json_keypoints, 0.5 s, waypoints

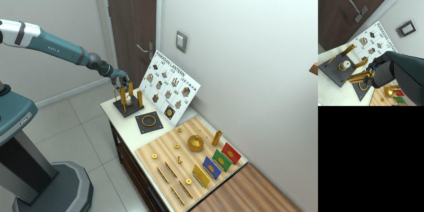R 436 495 230, 15 -8 -99, 42 91 -1, 17, tips 15 30 124, 24 62 125, 6 62 125. Base. Camera 938 -142 943, -27 62 -73, 90 43 3
{"arm": {"points": [418.5, 504.6, 347.8, 428.5, 478.2, 229.7, 444.1, 511.6, 229.4], "thumb": [15.3, 30.2, 124.1], "index": [23.6, 62.1, 125.1], "middle": [6.1, 62.1, 125.1]}, "base": [0.0, 0.0, 0.000]}

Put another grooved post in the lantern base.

{"arm": {"points": [418.2, 503.6, 272.6, 431.2, 484.2, 154.4, 440.5, 504.2, 154.2], "thumb": [16.3, 44.6, 119.7], "index": [22.8, 53.3, 122.5], "middle": [5.6, 56.2, 122.8]}, "base": [-0.2, 0.0, 0.000]}
